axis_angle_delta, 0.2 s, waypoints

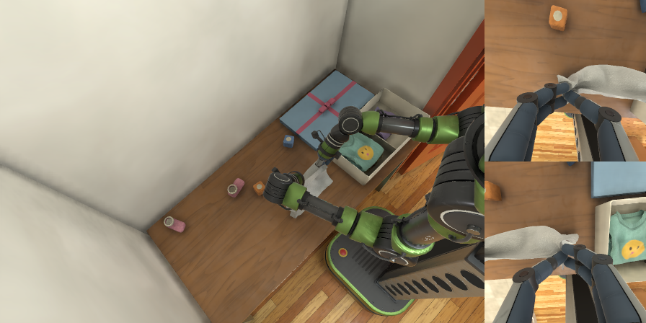R 424 83 195, 7 0 -100, 1 -100 0, 0, tips 0 -6 145, 12 3 146, -12 4 146. L 419 269 195, 7 1 -100, 1 -100 -1, 0, tips 0 8 143, 12 -3 145, -12 -3 144. Base. Camera 155 529 1257, 42 -18 -89, -65 -75 -15

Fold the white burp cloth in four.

right position: 0.3 0.0 -0.2; rotation: 0.23 0.97 -0.04 0.3; thumb: 0.0 2.3 -1.3; index: 0.0 -1.7 -0.9; middle: 0.0 -1.7 -0.9
left position: 0.3 0.0 -0.2; thumb: 0.0 -1.8 -1.0; index: 0.0 1.5 -0.7; middle: 0.0 1.2 -0.6
base: 0.0 0.0 0.0
